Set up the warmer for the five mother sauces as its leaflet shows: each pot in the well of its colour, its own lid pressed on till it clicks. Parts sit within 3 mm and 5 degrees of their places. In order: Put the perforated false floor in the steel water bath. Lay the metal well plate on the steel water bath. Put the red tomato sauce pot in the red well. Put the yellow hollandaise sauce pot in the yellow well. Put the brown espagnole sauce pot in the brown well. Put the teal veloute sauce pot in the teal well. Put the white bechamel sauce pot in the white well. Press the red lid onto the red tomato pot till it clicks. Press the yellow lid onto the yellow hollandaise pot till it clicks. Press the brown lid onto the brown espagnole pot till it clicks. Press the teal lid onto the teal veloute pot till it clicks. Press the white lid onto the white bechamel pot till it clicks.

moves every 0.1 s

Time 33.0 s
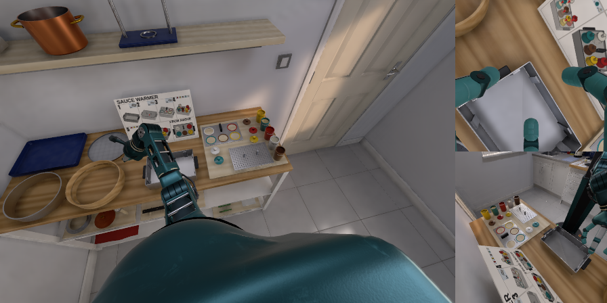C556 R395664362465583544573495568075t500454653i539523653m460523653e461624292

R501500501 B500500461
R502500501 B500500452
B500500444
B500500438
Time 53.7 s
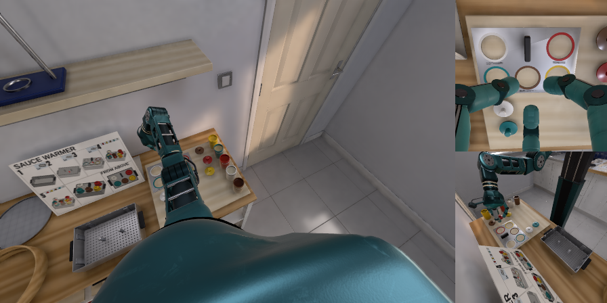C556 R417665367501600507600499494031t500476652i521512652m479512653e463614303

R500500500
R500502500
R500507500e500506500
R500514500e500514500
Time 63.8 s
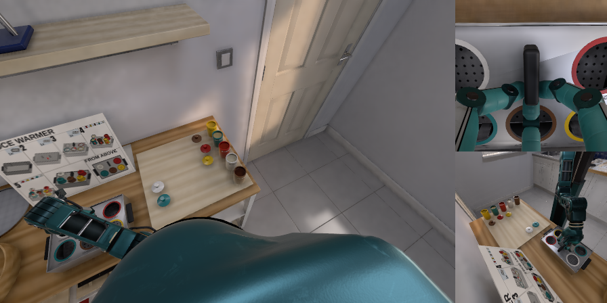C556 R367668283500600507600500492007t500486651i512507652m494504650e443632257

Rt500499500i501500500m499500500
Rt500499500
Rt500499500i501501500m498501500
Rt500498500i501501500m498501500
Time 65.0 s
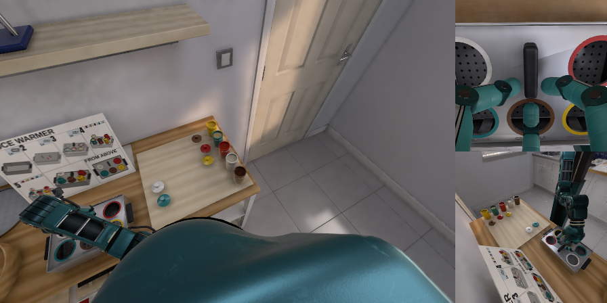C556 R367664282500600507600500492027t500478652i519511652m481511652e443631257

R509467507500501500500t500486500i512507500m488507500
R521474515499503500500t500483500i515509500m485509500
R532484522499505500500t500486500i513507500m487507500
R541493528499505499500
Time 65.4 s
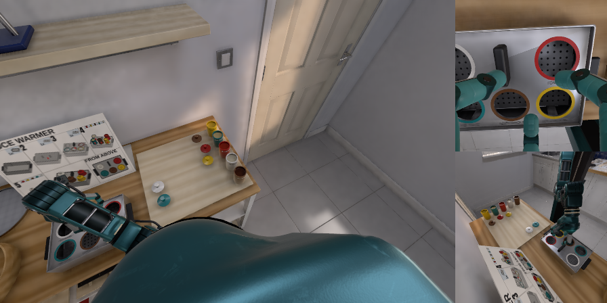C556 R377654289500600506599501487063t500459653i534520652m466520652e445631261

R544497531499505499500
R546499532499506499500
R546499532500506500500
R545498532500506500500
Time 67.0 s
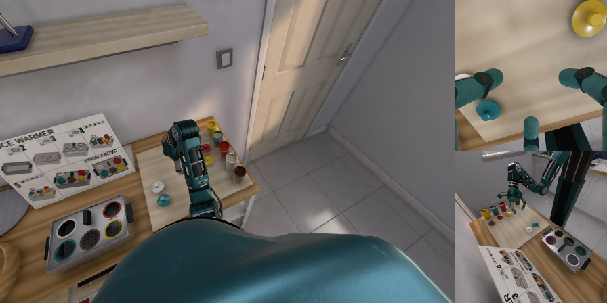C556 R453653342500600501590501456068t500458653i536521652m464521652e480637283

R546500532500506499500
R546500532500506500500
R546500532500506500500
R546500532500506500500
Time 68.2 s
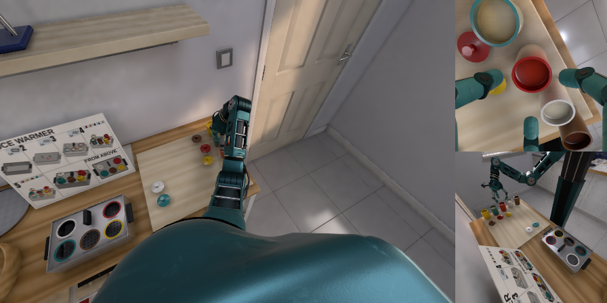C556 R494653371500600500581500442068t500458653i536521652m464521652e500623301

hold
R500500500
R501504501
R501510502
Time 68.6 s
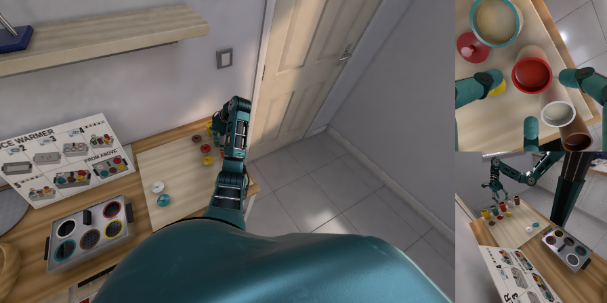C556 R494655371500600500581500442068t500458653i536521652m464521652e500623301

R501520501
R501529501
R501530501
R500524501
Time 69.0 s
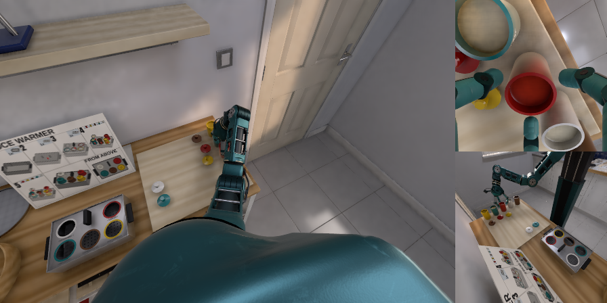C556 R494665371500600500581500442068t500458653i536521652m464521652e500626299

R500514500
R499506500
hold
hold
hold
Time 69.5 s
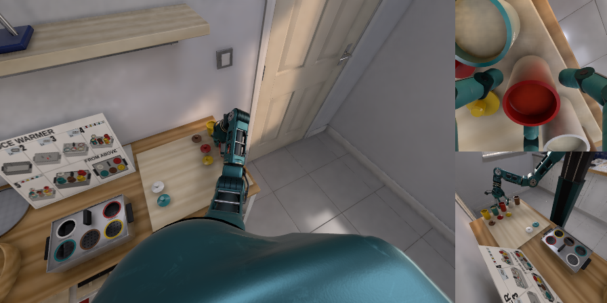C556 R494668372500600500581500442068t500458653i536521652m464521652e500626298

Rt500505500i496498500m504498500
hold
Rt500505500i496498500m504498500
Rt500505500i496497500m504498500
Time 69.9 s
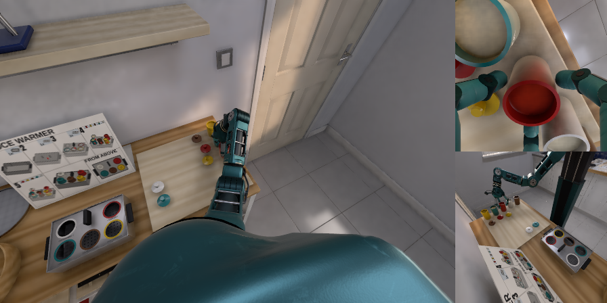C556 R494668372500600500581500442059t500463653i533519652m467519652e500626298

Rt500505500i496497500m504498500
Rt500505500i496498500m504498500
Rt500500499i499500500m504498500
Rt500502500i499499500m501499500
Rt500512496i485492495m514492495
Rt500523492i473484488m526485488
Rt500530487i465479480m534480480
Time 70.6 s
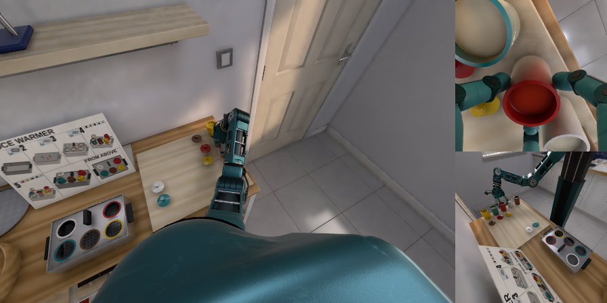C556 R494668371500600500581500442049t500467652i529517652m472516652e500626298

hold
R500496500m533481481
R500491500
R500481500
R500471500
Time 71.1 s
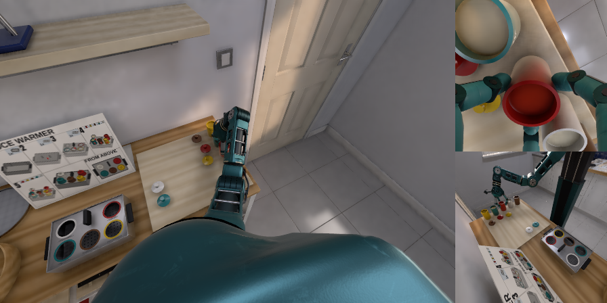C556 R494665371500600500581500442049t500467652i529517652m472516652e500626298

R500468500
R500475500
R500485500
R500493499
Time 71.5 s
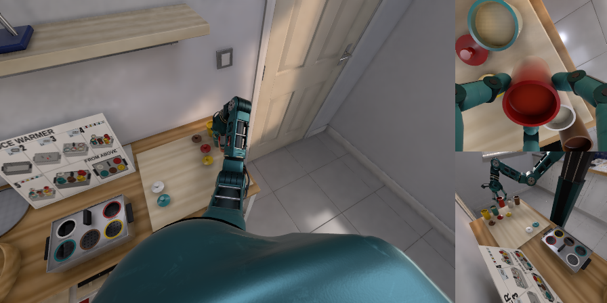C556 R494655372500600500581500442049t500467652i529517652m472516652e501623301

hold
R500499500
hold
R497499498
R490498493500498500500
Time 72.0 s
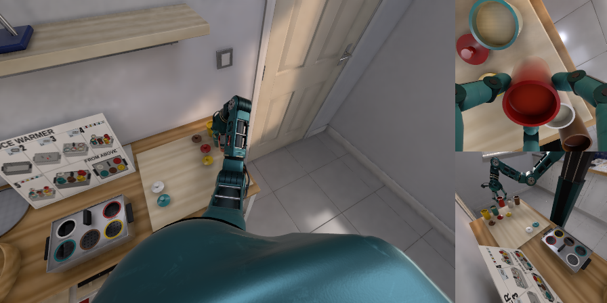C556 R494654371500600500581500442049t500467652i529517652m472516652e500623301

R479496486500496500500
R467494478500495500500
R458492472500494500500
R454492469499493500500
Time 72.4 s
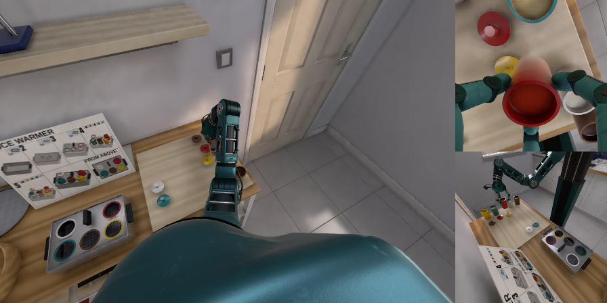C556 R481652363500600501585501447049t500467652i529517652m472516652e494628297

R454491468499492500500
R454492469499492500500
R454493469500493500500
R454493469500493500500
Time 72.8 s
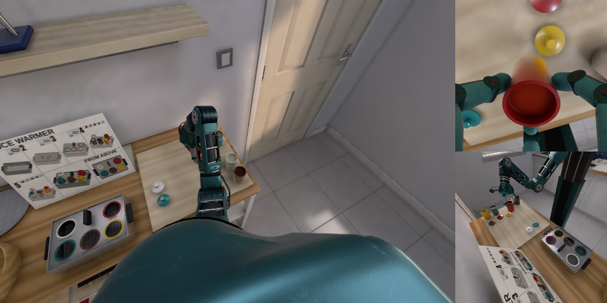C556 R462649350500600500590500457049t500467652i529517652m472516652e485632291

R453493469499492501500
R453493469499492501500
R454494469500493500500
R454495469500493500500i467479480m532481481
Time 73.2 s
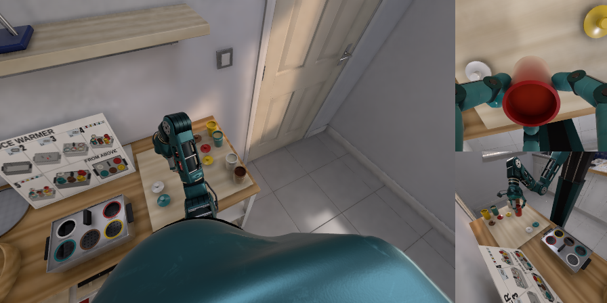C556 R443646337500600500594500467049t500467652i529517652m472516652e476634286

R454495469499492501500i467479480m532481481
R454495469499492501500i467479480m532481481
R453496469500493501500i467479481
R453497469500493500500i467479481
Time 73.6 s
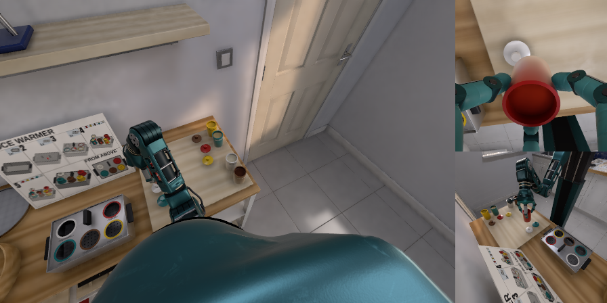C556 R423645324500600500597500478049t500467652i529517652m472516652e466634281

R454498468500492500500i467479481
R454498468500492501500i467479480
R453499469500493501500i467479480
R453499469500493501500i467479481
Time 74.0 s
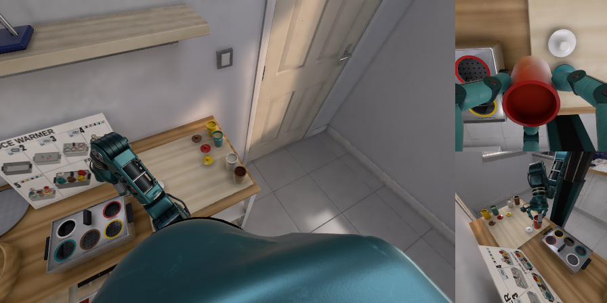C556 R404645311500600500599500489049t500467652i529517652m472516652e456632276

R455500470500493500500i467479481m532481482
R456500470500492501500i467479481m532481482
R463502475500494501500i467479480m532481481
R474504482i467479480m532481481
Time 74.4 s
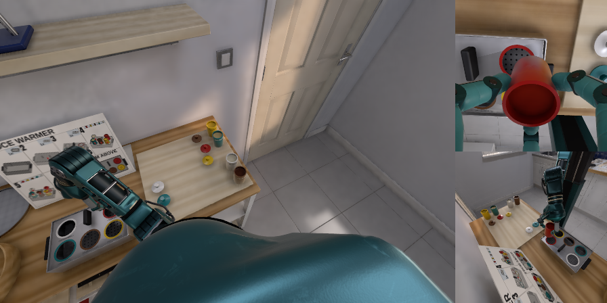C556 R386645299500600500600500499049t500467652i529517652m472516652e447629271

R486504491i467479481m532481482
R495502496i467479481m532481482
Ri467479481m532481482
R501499500i467479480m532481481
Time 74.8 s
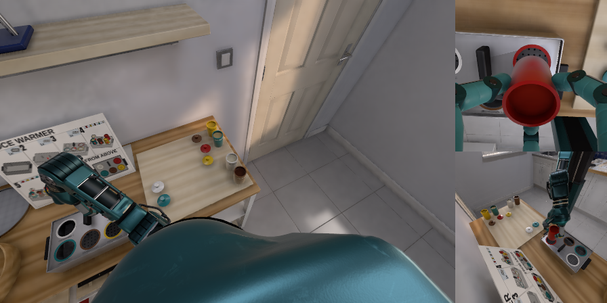C556 R382647297500600500600500499049t500467652i529517652m472516652e445629269

Ri467479480m532480481
R500503500i467479481
R501511500i468479481
R501518500i468479481m532480482
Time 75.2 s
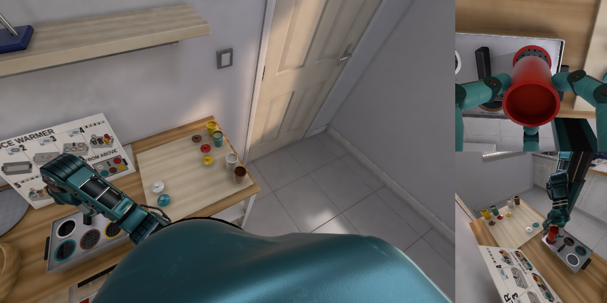C556 R382649297499600500600501499049t500467652i529517652m472516652e446629269

R501521501i468479481m532480482
R501519501i468478481m532480482
R501517500i468478480m532480481
R500518500i468478480m532480481
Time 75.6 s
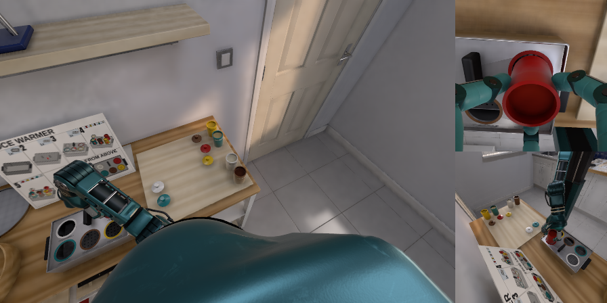C556 R382657297499600500600501499049t500467652i529517652m472516652e449632267

R500523499i468478481m532480482
R500524500i468478481m532480481
R500520500i468478481m532480481
R501514500i468478481m532480481
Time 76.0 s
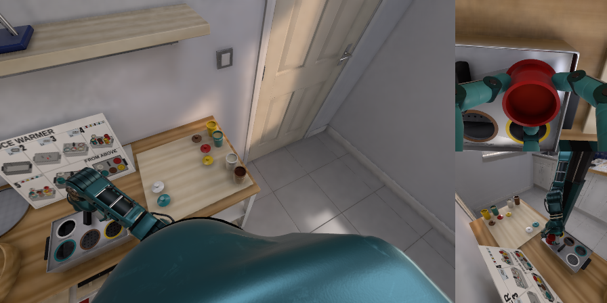C556 R382667297500600500600500499049t500467652i529517652m472516652e452635265

Ri468478481m532480481
R500500500i468478481m532480481
Ri468478481m532480482
Ri468478481m532480482
R500500500t500515495i483488493m517489493
Rt500501500i499500500m501500500
Rt500499500i501500500m499500500
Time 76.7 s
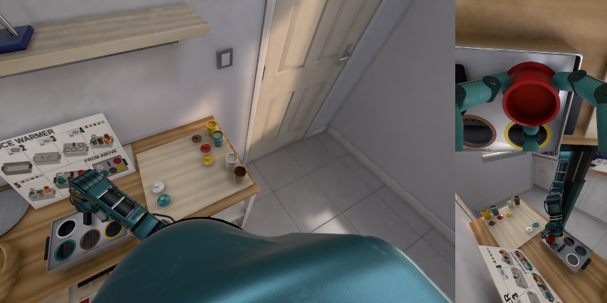C556 R382668297499600500600501499052t500466653i530518652m471517652e452635265

Rt500499500i501501500m499501500
Rt500498500i501501500m499501500
Rt500498500i501501500m498501500
Rt500496500i503502500m497502500
Rt500497500i502501500
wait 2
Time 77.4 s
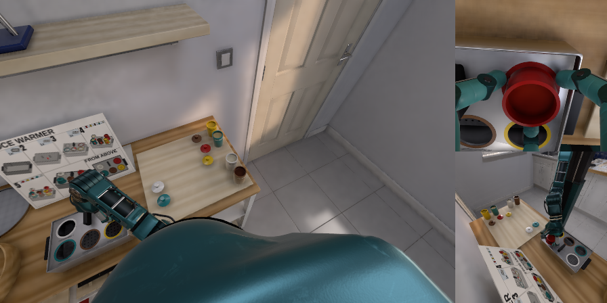C556 R382668297499600500600501499061t500461653i533519652m467519652e452635265

R500496500
R500488500m499500500
R502478502500501501500t500497500i503502500m497502500
R505470506500502501500
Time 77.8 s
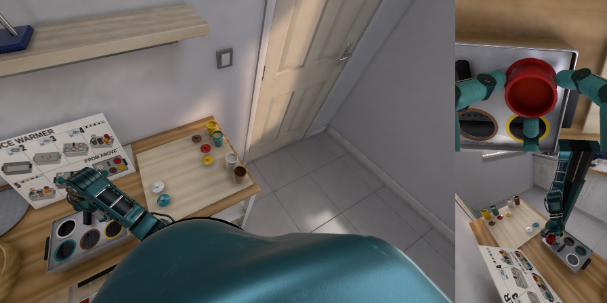C556 R382664297499600500600501498062t500460653i534520652m466520652e452634266

R512471515501505501500
R522480526501508501500
R530490535501511502500
R535495540501512502500
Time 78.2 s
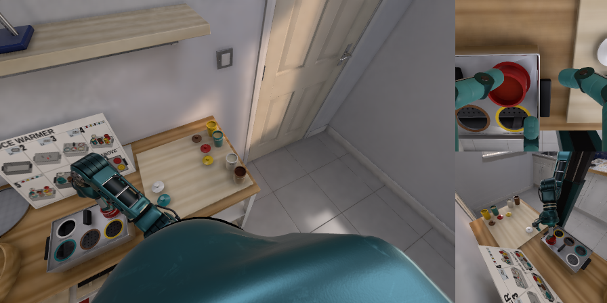C556 R390655307496600502599504488067t500458653i536521652m464521652e454634270

R537497542501513502500
R537498542501513502500
R536498542502512501500
R536498542502512501500
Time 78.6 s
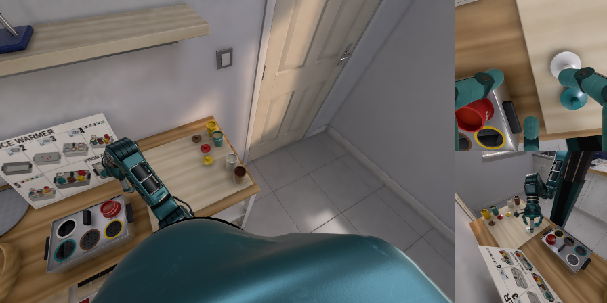C556 R406654324494600504595507470067t500458653i536521652m464521652e462635276

R536498543502513502500
R536498542502513502500
R536498542502513501500
R536499542503513501500
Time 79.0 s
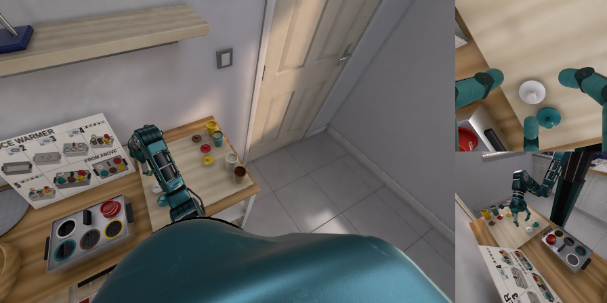C556 R421653342492599508588511453067t500458653i536521652m464521652e468634282

R536499542503512501500
R536499542503512501500
R537498542503513501500
R537499542503513501500
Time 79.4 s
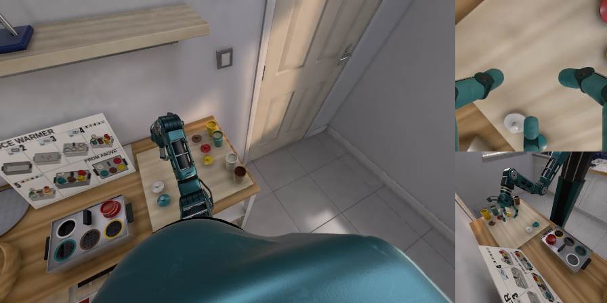C556 R436652360492599512578514439067t500458653i536521652m464521652e474631289

R536499542503513501500
R536499542503513501500
R536499542503513501500
R536500542503512501500
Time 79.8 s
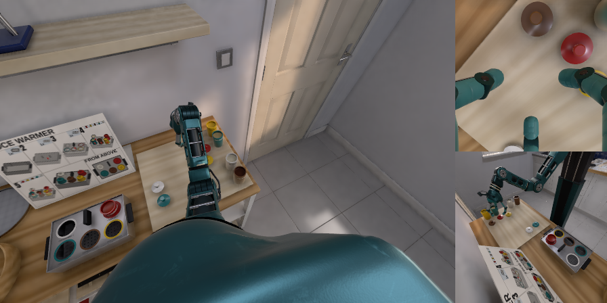C556 R451652378493598517565517426067t500458653i536521652m464521652e480627297

R536500542503512501500
R535500542503513500500
R535499541503513500500
R534499540503512500500
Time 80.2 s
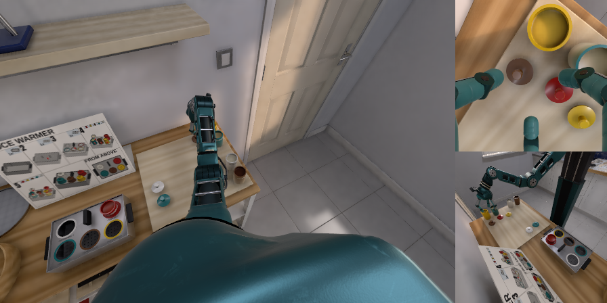C556 R466652395496598521550520416067t500458653i536521652m464521652e485618306

R530500534503509500500
R521500524
R511500514
R504499506
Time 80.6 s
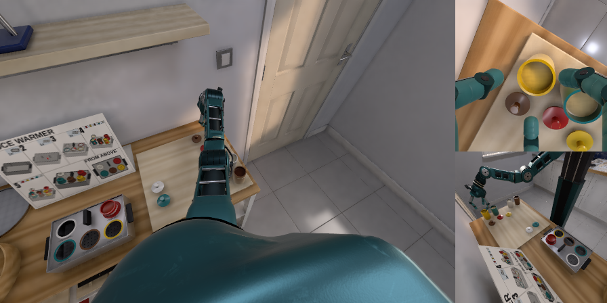C556 R476652406498597523543522413067t500458653i536521652m464521652e488610312

hold
hold
hold
hold
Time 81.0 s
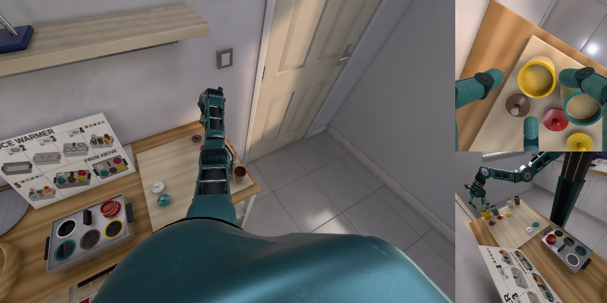C556 R476652407498597524543522413067t500458653i536521652m464521652e489609312

hold
R499500500
hold
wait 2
R500507500
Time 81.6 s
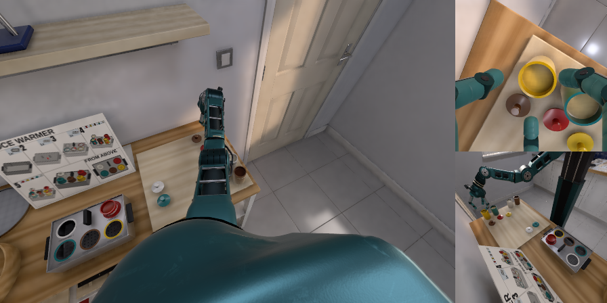C556 R476652407498597524543522413067t500458653i536521652m464521652e488609312

R501515501
R502526501
R502530501
R501527500
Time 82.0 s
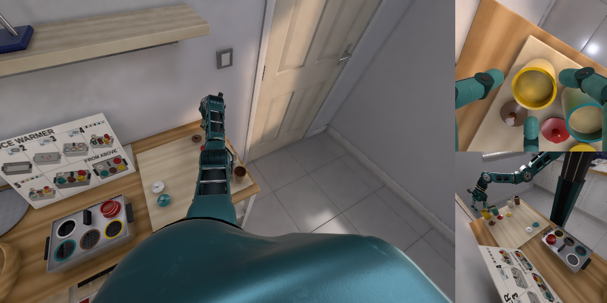C556 R476662407498597523543522413067t500458653i536521652m464521652e489610312

R500519500
R500510500
hold
hold
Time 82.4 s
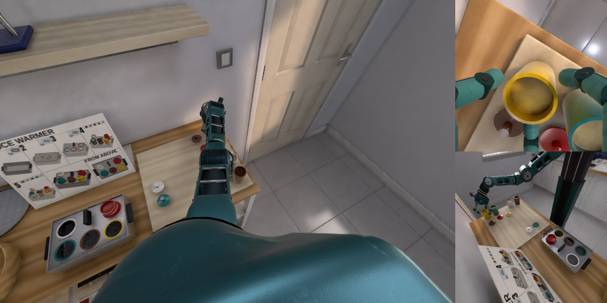C556 R476667407498597524543522413067t500458653i536521652m464521652e489609312

hold
Rt500503500i498499500m502499500
Rt500505500i496497500m504498500
Rt500505500
Rt500505500i496497500m504498500
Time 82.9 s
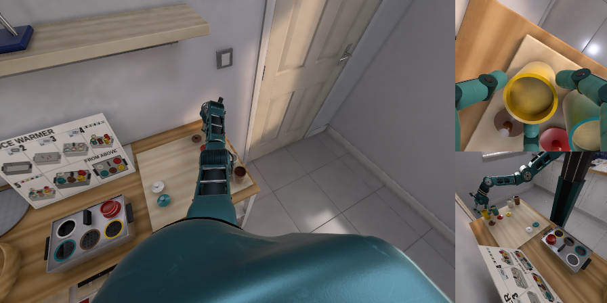C556 R476667407498597524543522413059t500463653i533519652m467519652e489610312

Rt500505500i496497500m504498500
Rt500505500i496497500m504498500
Rt500500499i496497500m504498500
Rt500506498i494496498m506497498
Rt500517494i480489492m519489492
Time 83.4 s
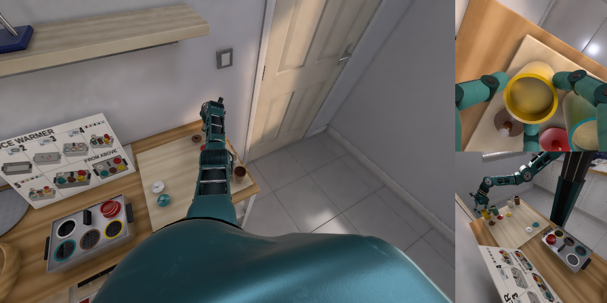C556 R476667407498597524543522413053t500465652i530517653m470517652e489610312

Rt500528489i469482483m531482484
R500499500t500530487i466480480m534480481
R500494500m533481482
R500487500t500528488
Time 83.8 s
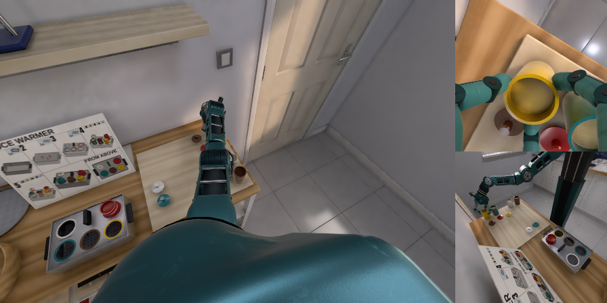C556 R476665407498597524543522413050t500467652i529517652m471516652e489610312

R500475500
R500467500
R500470500
R500479499
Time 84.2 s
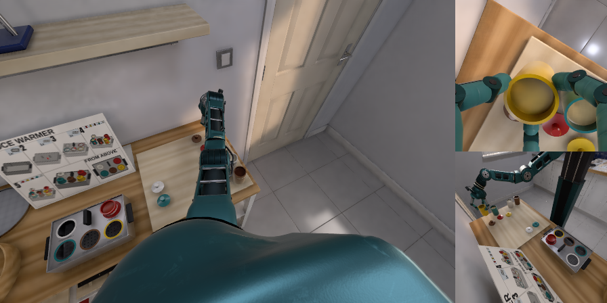C556 R476654407498597524543523413050t500467652i529517652m471516652e489610312

R500490499
hold
hold
hold
R495498494500499500500
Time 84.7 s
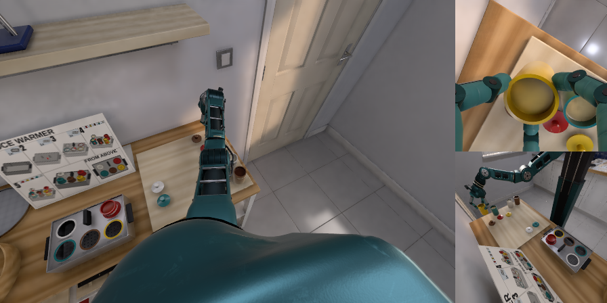C556 R476653407498597524543522413050t500467652i529517652m471516652e489609312

R490496486500496500500
R482495473500493500500
R476494463500490500500
R471494456500488500500
